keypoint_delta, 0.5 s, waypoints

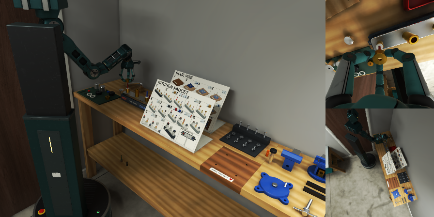R -223 631 1678, 0 100 0, -2 0 -100, 29, tips 0 -22 152, 19 11 152, -21 12 152. Base. Camera 791, 2 45 89, 100 -5 0

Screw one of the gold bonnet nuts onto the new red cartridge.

R500526501499500484500500514t500520490i474485483m526485485 B500500500
